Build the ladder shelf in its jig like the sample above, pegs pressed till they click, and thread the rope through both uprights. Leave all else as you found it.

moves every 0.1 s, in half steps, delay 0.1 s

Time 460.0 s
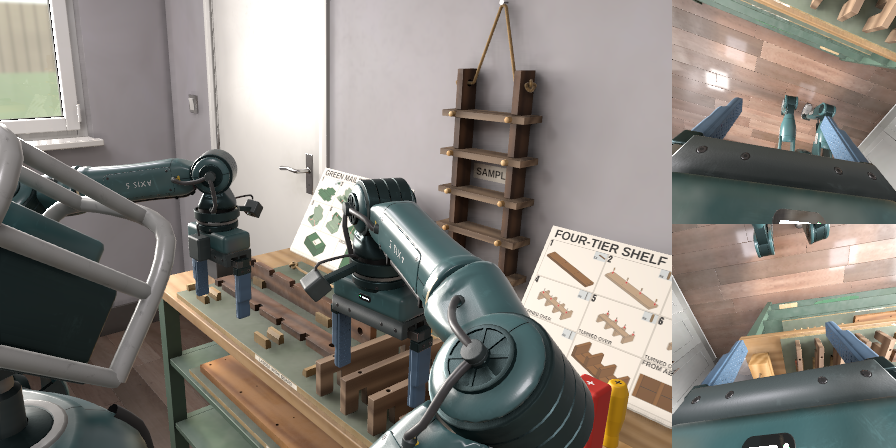C517 R511597407500600500433500574110e526555335 L452602471499600500568500426110e379558467

hold
R500496500 L500496500
R500484500e500484500 L500484500e500484500
R500466500e500466500 L500466500e500466500
R500452500e500456500 L500452500e500456500
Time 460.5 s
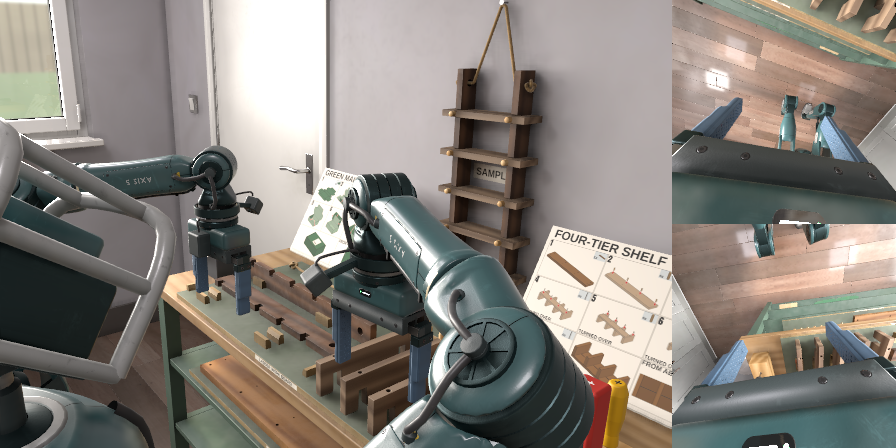C517 R511593407500600500433499574110e526552335 L452598471499600499568500426110e379555467

R500448500e497454501 L500448500e501454498
R500452500e497456501 L500452500e501456498
R500458500e500458500 L500458500e500458500
R500460500e502458501 L500460500e500458500
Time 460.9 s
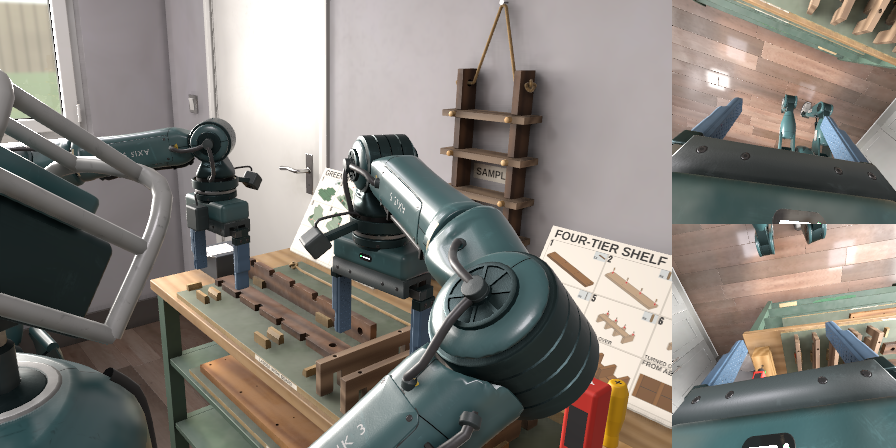C517 R511583407500600500433499574110e526542335 L452587471499600499568500426110e379546466

R500458500e500458500 L500458500e500458500
R500458500e500460500 L500458500e500460500
R500462500e500460500 L500460500e500460500
R500472500e503462499 L500472500e499462502
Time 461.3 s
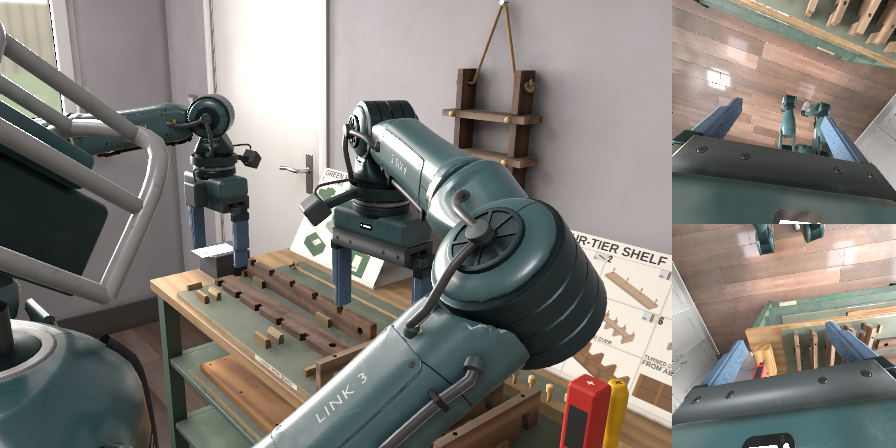C517 R511574407500600501433499574110e526534335 L452579471499600499568500426110e379537466

R500486500e504476498 L500486500e498476503
hold
hold
L500500500
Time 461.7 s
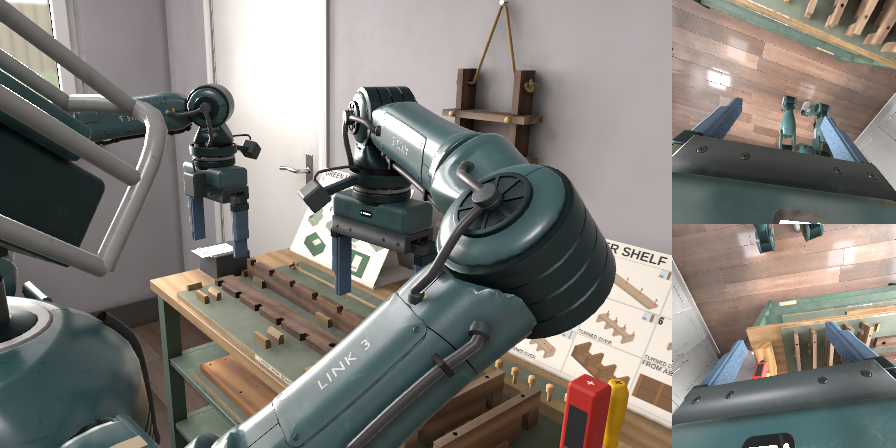C517 R511573407500600500433500574110e526531335 L452577471499600500568500426110e378534467

hold
hold
B501501500
B502503501
B504506502
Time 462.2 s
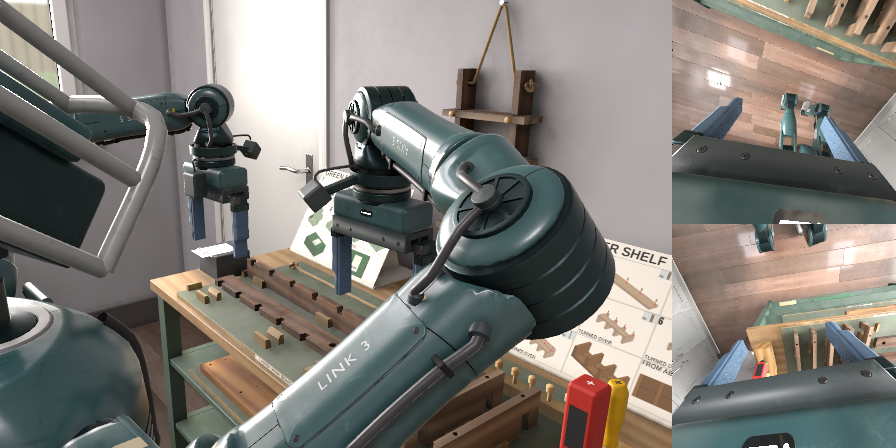C517 R511572408500600501433499574110e526531336 L452577471499600500568500426110e378534467

B506509503
B509512504
B510514505
B512516506
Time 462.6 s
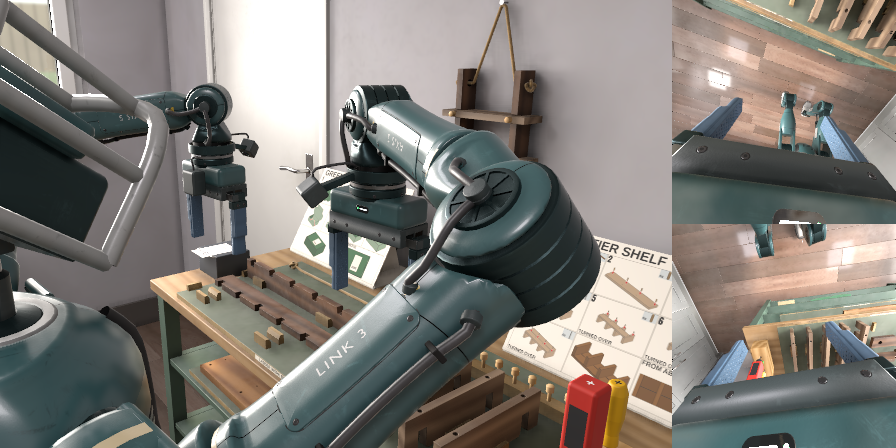C517 R510572413500600501432499573110e526531342 L451577476499600500568500427110e376534473

B513519507
B515521507
B517524508
B518526509
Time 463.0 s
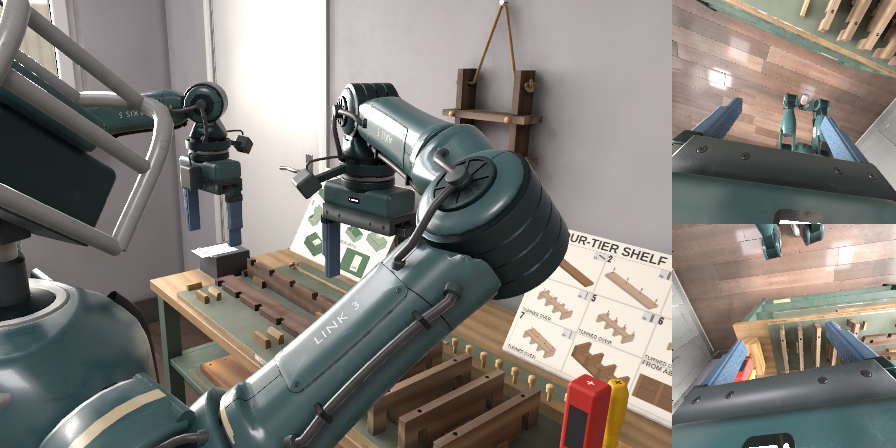C517 R507572425500600501430499572110e525531355 L447577487499600500570500428110e373534482

B520528509
B521529510
B522531511
B523533512
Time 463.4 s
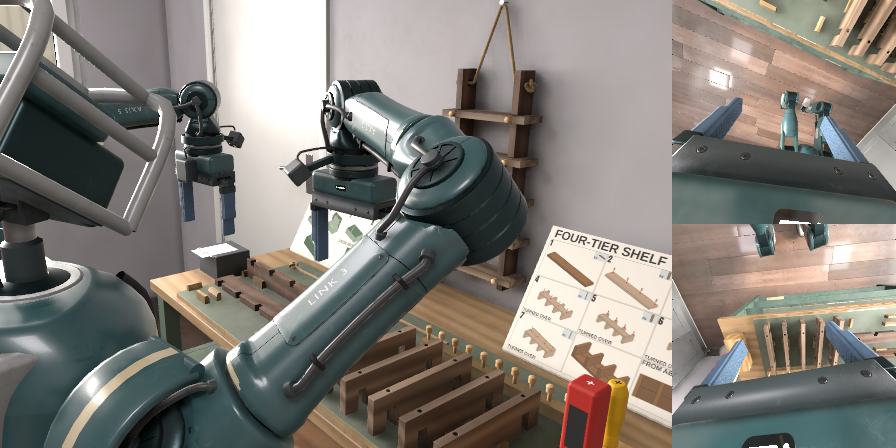C517 R503572442500600501428499570110e522531374 L441577502499600499572500430110e367534496

B525535512
B526536512
B526537512
B527539513
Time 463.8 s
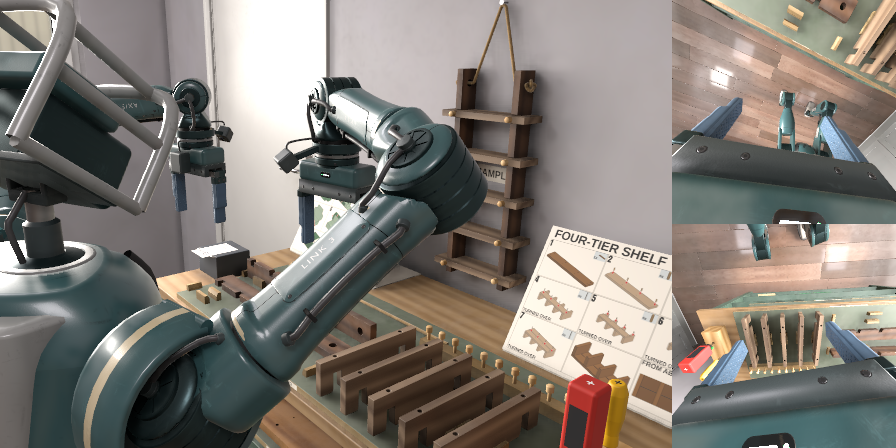C517 R498572464500600500426500567110e519531396 L433577521499600499574500433110e359534512

B527540514
B528540514
B528540514
B529541514
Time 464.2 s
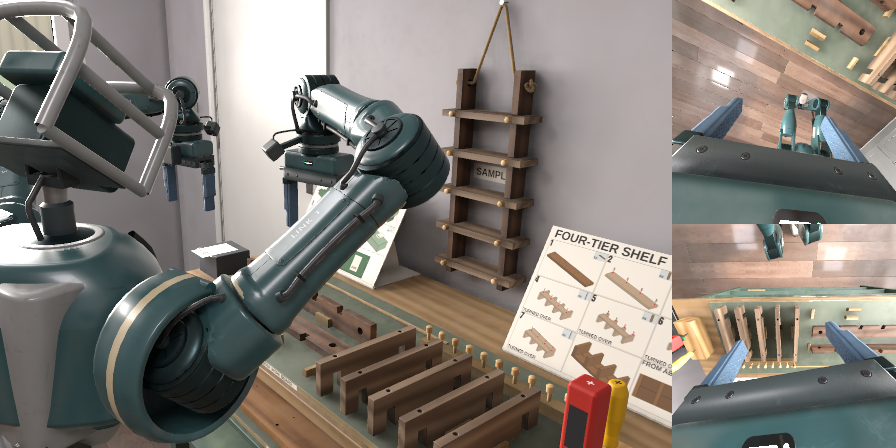C517 R490572487500600500423500564110e515531420 L424577542499600499577500436110e350534530

B529542514
B529542514
B529541514
B529541514
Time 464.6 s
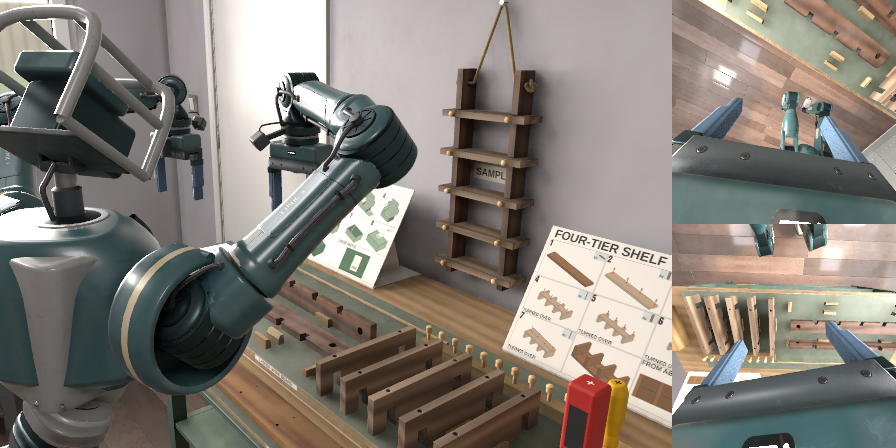C517 R481572511500600500421500561110e509531446 L413577564499600499580500439110e339534549

B529540514
B528540514
B527539513
B527538513
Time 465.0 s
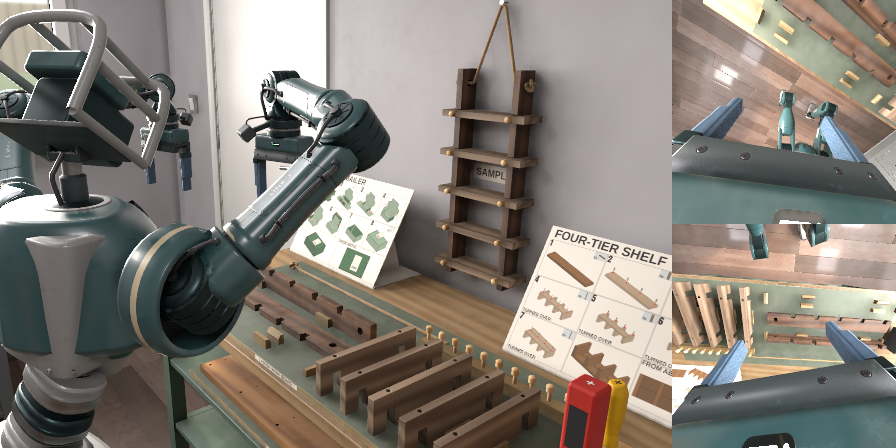C517 R472572535500600500418500557110e502531470 L401577584499600499582500443110e329534566

B526537513
B525536512
B524534511
B523532511
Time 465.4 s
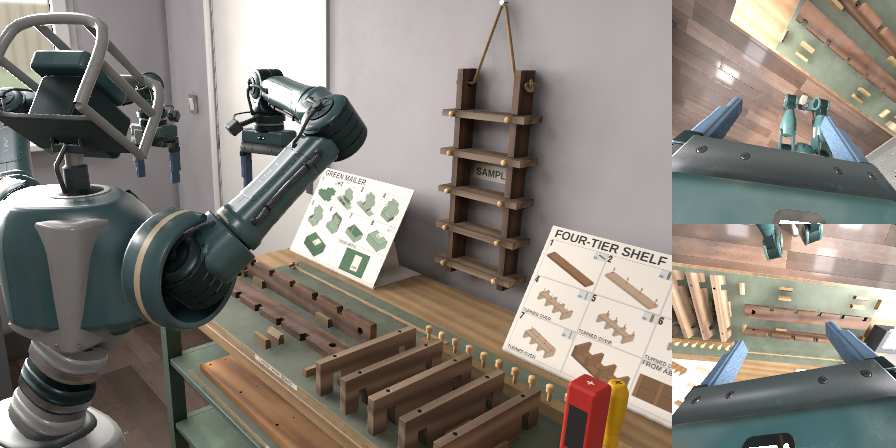C517 R463572555500600500416500554110e495531491 L390577602499600499584500446110e319534581

B522531511
B520529510
B519527509
B518525508
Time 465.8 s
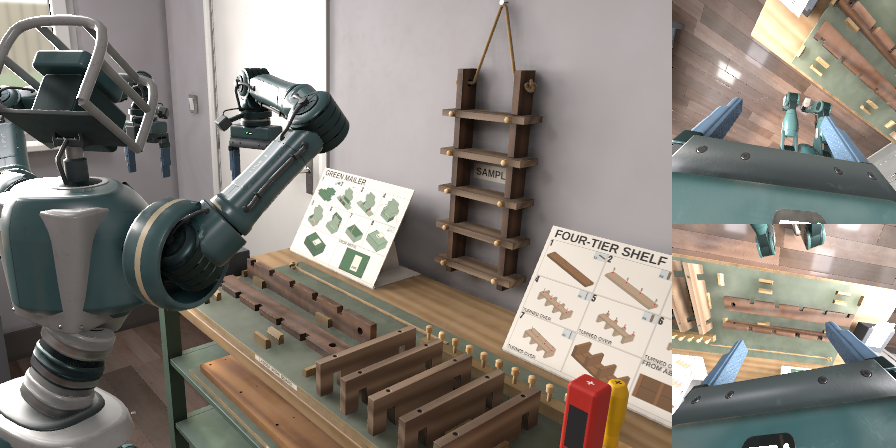C517 R454572572500600500414500552110e489531509 L380577617499600499586500448110e310534593

B516523508
B514520507
B513518506
B511516505
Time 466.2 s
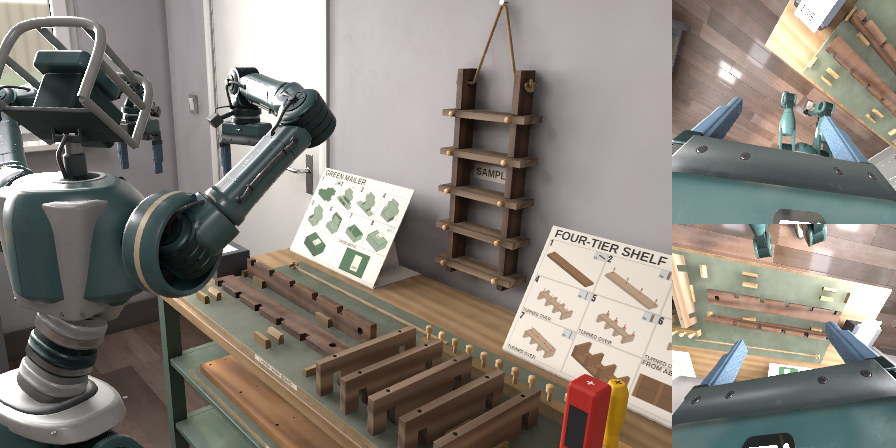C517 R448572584500600500413500550110e484531521 L373577627499600499587500450110e304534601

B509513505
B507510504
B506508503
B504505502
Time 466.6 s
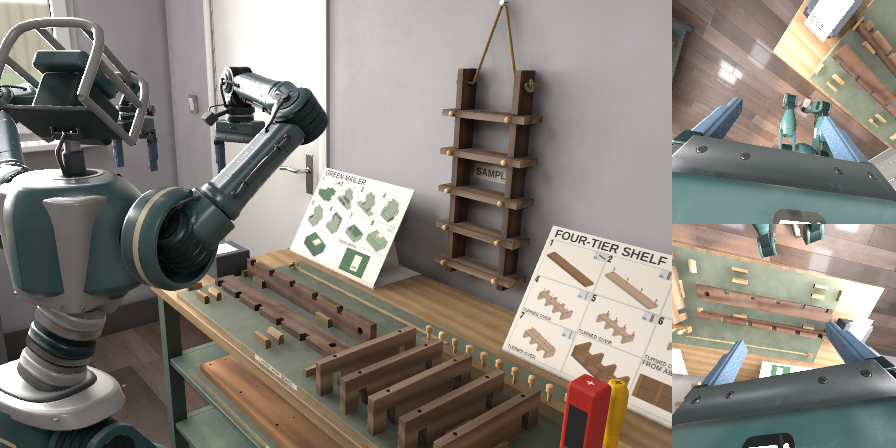C517 R444572591500600500413500549110e482531527 L369577633499600499587500451110e300534606

hold
hold
hold
hold
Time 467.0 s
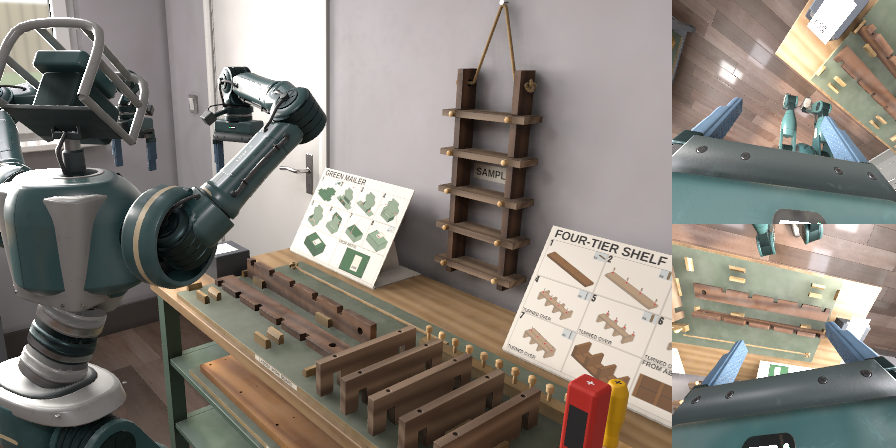C517 R444572592500600500413499549110e482531528 L368577633499600499588500452110e300534606

hold
R504508498500518500480
R506518494500536500500
R509528493500554500500
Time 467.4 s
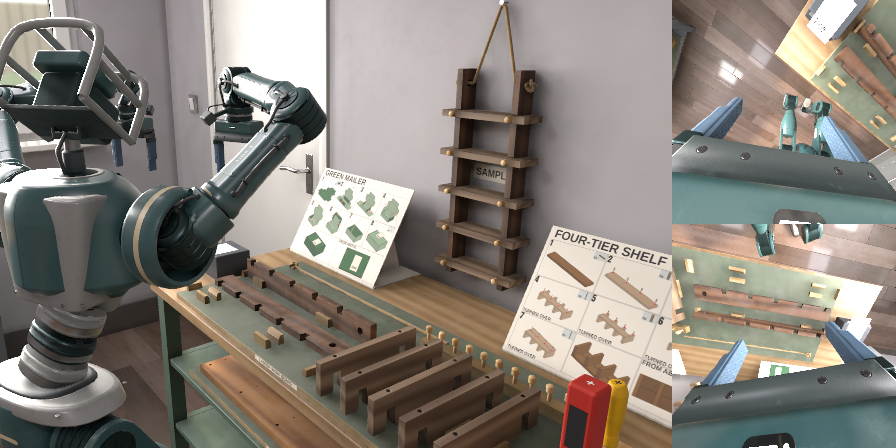C517 R444573592500600500417500556100e482531527 L368577634499600499588500452110e300534606

R511534493500566500500e503494483
R512536491500572500500e502492480
R513536489500572500500e501492482
R512536491500572500500e502494485
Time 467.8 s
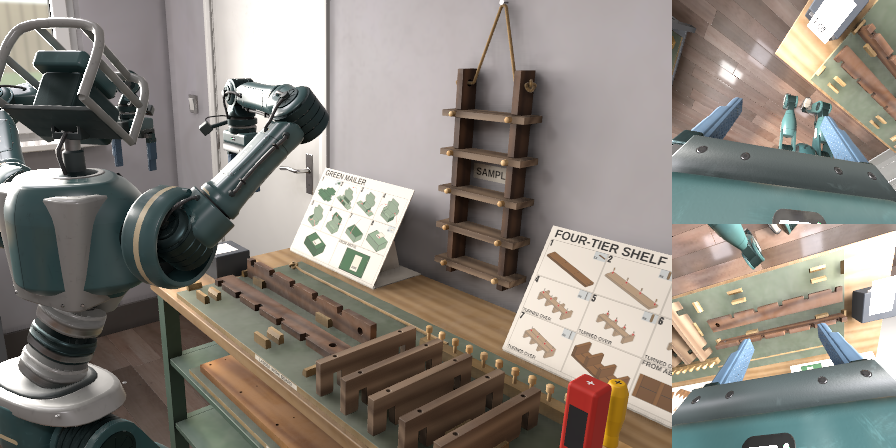C517 R447581590500600500452500588090e483529524 L368577634499600499588500452110e300534606

R512536491500572500500e501494487
R511536490500572500500e498492487
R511536490500574500500e498492487
R511536490500574500500e497492489
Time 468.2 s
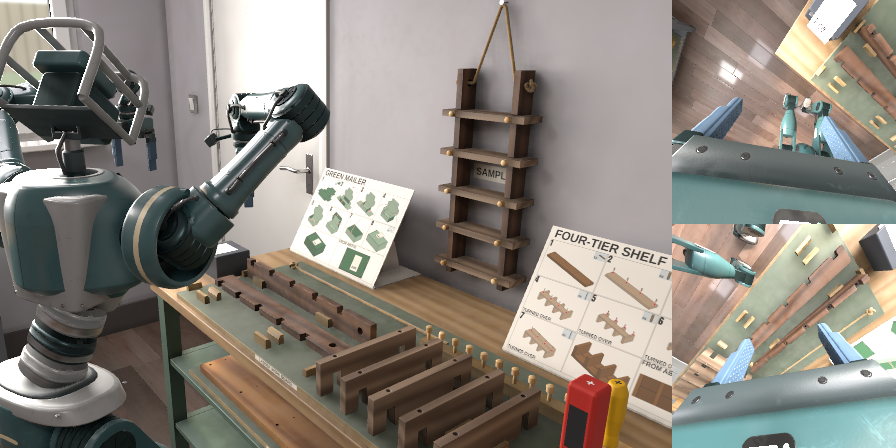C517 R449588588500600500503500600090e483528521 L368577634499600499588500452110e300534606

R511538490500572500500e494492490
R509538489503572499500e505502491
R506540490506570501500e513510489
R505546491515568502500e524516479
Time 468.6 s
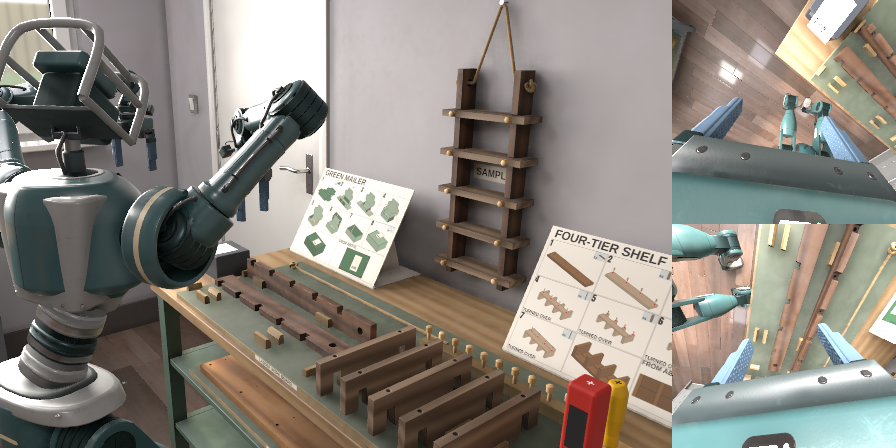C517 R451597586500600501554499584090e484528519 L368577634499600499588500452110e300534606

R505552491525566501500e527518470
R503556490531566499500e533526471
R502556489533566499500e531530479
R502554489532566500500e525528489
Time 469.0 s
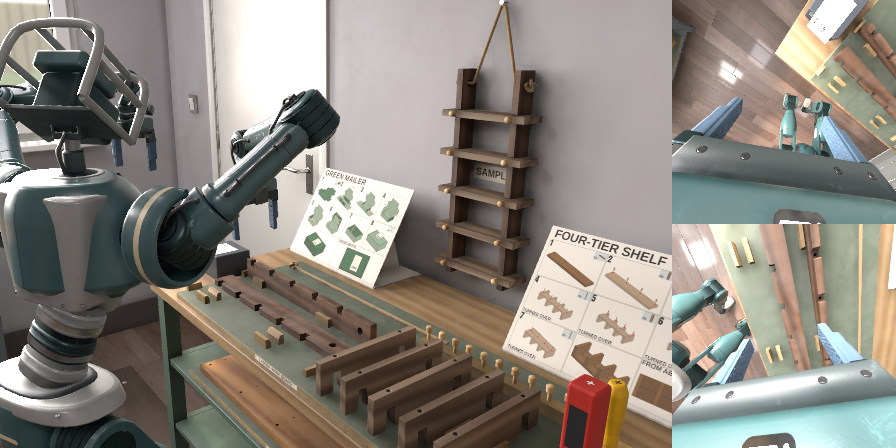C517 R452608584504598519587487548090e490533513 L368577634499600499588500452110e300534606

R502554489531566499500e526532504
R503554488531566499500e518532520
R504554489532566500500
R505552487532566500500
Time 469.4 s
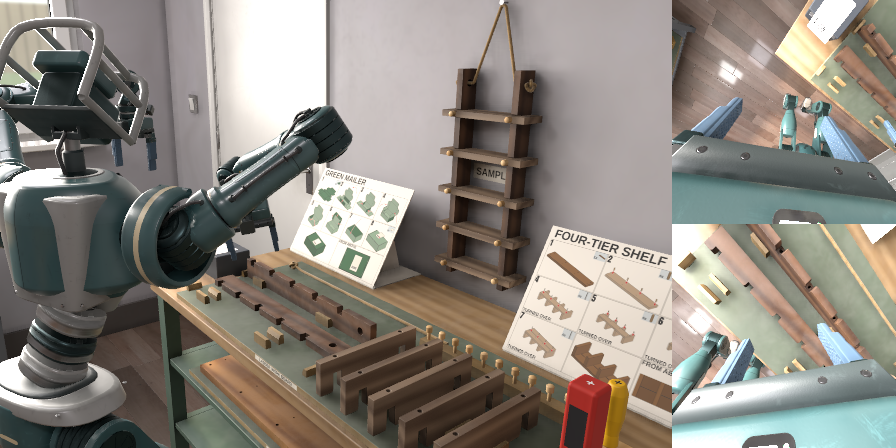C517 R453620582518592536598482499090e493539517 L368577634499600499588500452110e300534606

R504552486532566500500
R504552486532568500500
R506552485532568500500e476538592
R506552485533566499500e473554598
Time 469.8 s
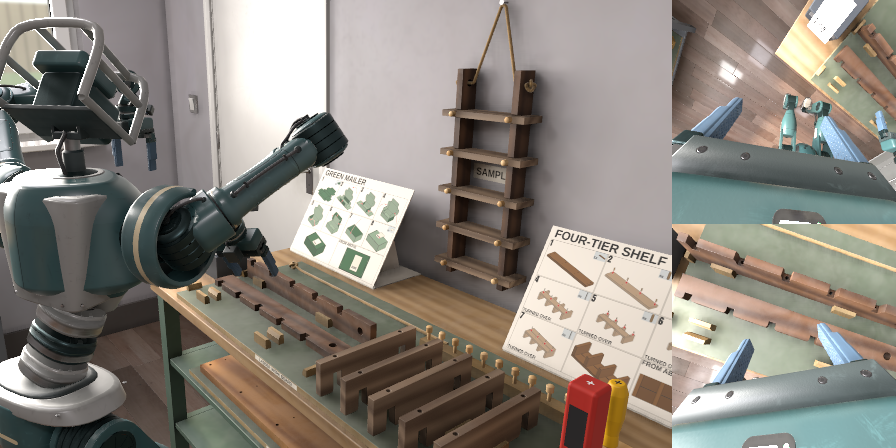C517 R453631579537582543586488450090e490545533 L368577634499600499588500452110e300534606

R504550486532560498500e483584588
R502552489526540495500e484590574
R501556491520520489500e471578569
R499554495514508485500
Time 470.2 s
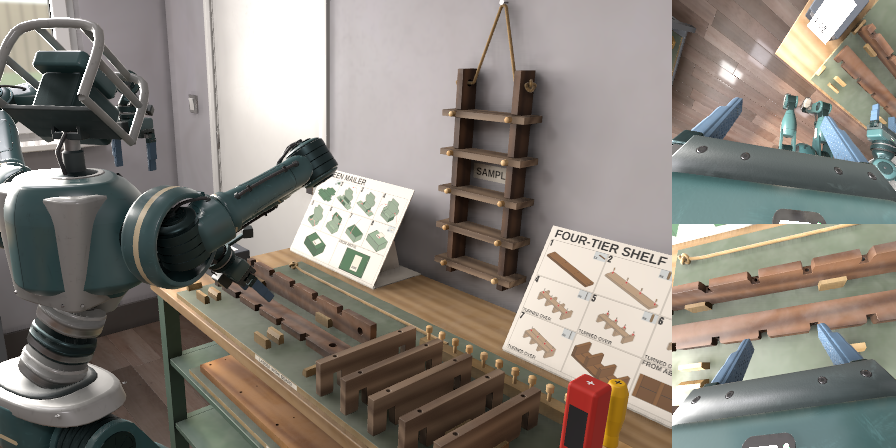C517 R454642576555572543562500422090e485561550 L368577634499600499588500452110e300534606

R499546497510502487500
R500526500507500492500
hold
hold
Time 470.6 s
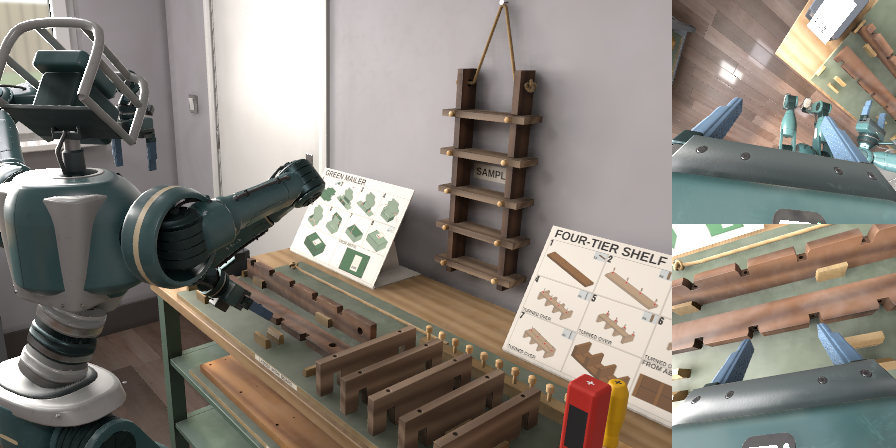C517 R454650575561564547561501420090e480569556 L368577634499600499588500452110e300534606

hold
R510510506498500499500
R519520511
R521522512
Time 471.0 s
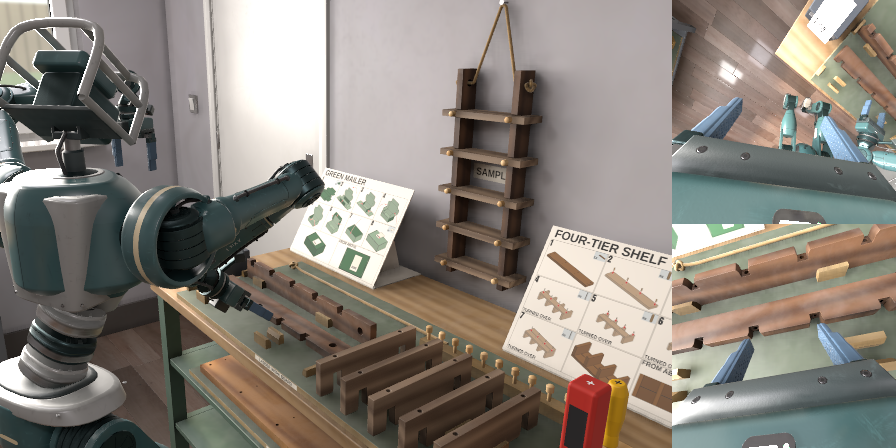C517 R455651576561564546561500420090e481570556 L368577634499600499588500452110e300534606

R516516512e514518488
R514514511e518520485
R513514510e514518488
R508510507e506510494
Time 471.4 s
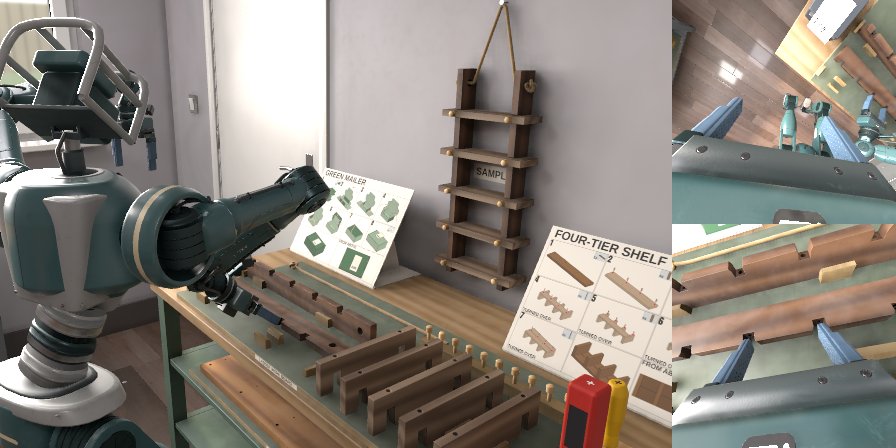C517 R459655579561564546561500420090e484573553 L368577634499600499588500452110e300534606

Re501504498
hold
R501500498501502498483
hold
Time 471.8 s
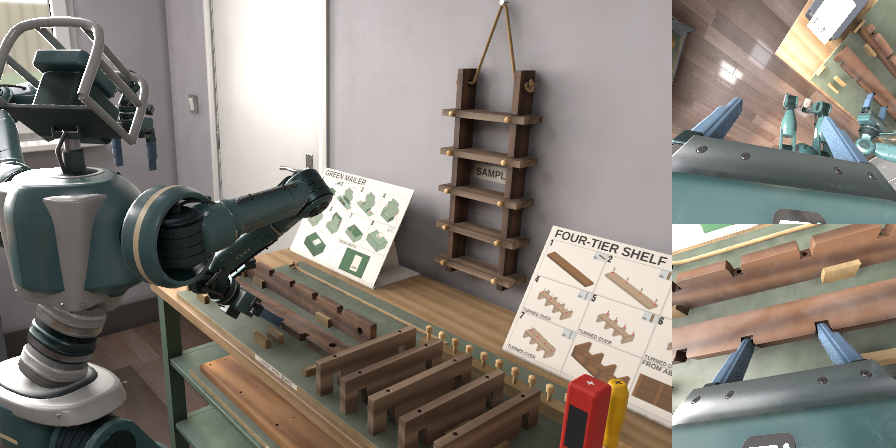C517 R460656579561564546560500420090e484574553 L368577634499600499588500452110e299534606

R500500500500500500500
hold
hold
hold
R495480497491500511500e527486470
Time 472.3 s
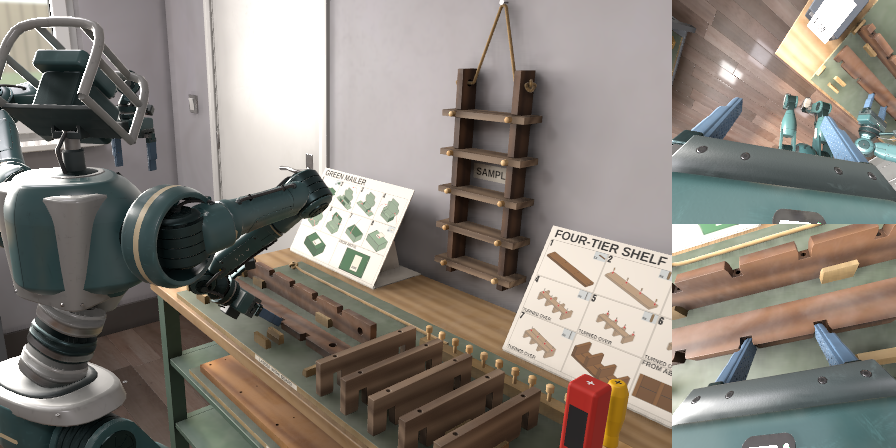C517 R460656579562564546560499420083e484574553 L368577634499600499588500452110e300534606

R491460495484500523500e550470439
R490458494476500532500e556456424
R487468490472500539500
R484472491470500543500
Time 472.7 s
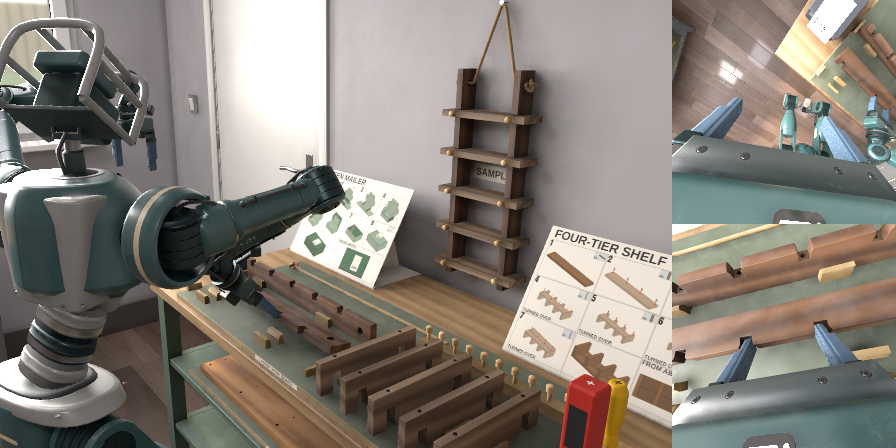C517 R458649578548580535560499420083e495566539 L368577634499600499588500452110e300534606

R484474491469502544500
R484474491469502544500
R484472488470500543500
R484474488471500541500
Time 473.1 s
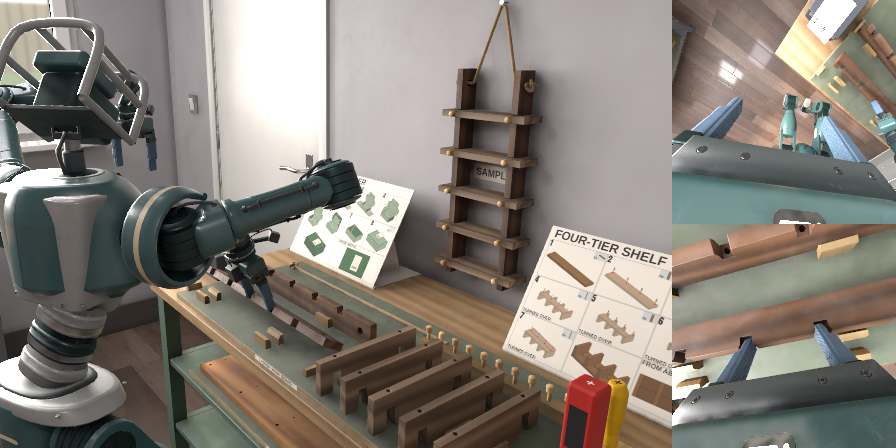C517 R455644576519597514560499420083e501563526 L368577634499600499588500452110e300534606

R484478491472500539500e510504476
R486484492476500532500e505504487
R490488494482500527500
R492492493485502521500
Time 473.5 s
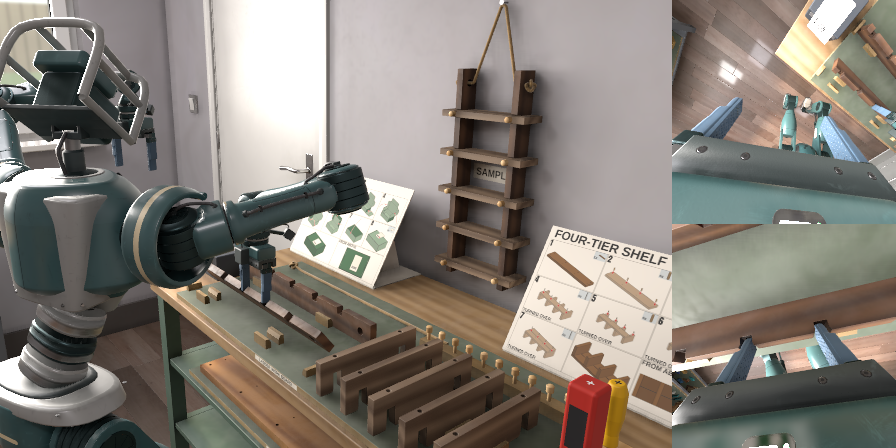C517 R452640574493600494561500420083e503565522 L368577634499600499588500452110e300534606

R494494494485502521500
R492496493483500520500
R491496495483500520500
R493496496486500520500
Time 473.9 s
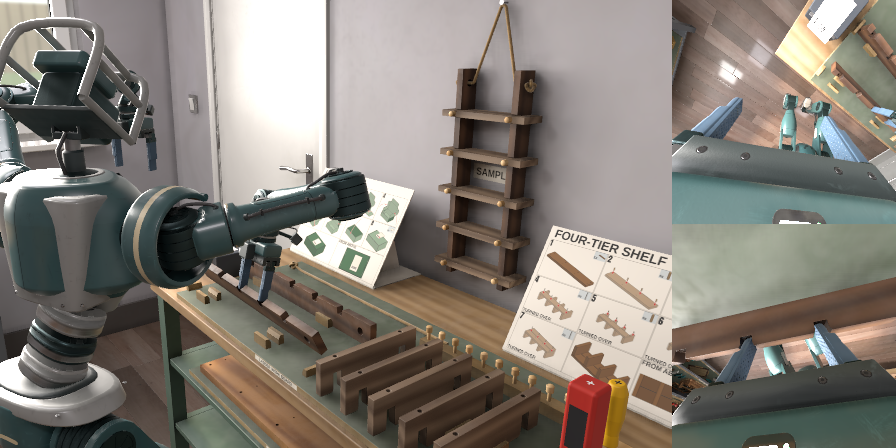C517 R450639572477596483560500420083e503568522 L368577634499600499588500452110e300534606

R493498496485500521500
R494498494485500521500
R493498496485500521500
R495498497483500520500
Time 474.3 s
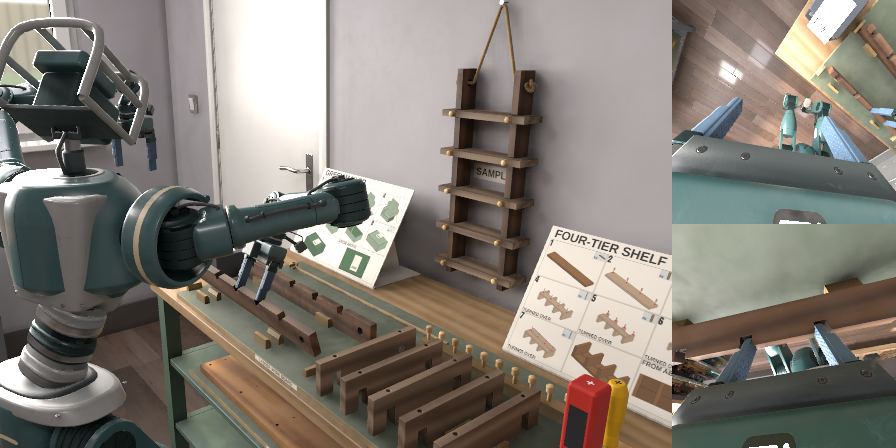C517 R449638571463589473560501420083e504572523 L368577634499600499588500452110e300534606

R493498496483500520500
R494498494487500518500
R496498495489500514500
R498498499492500509500
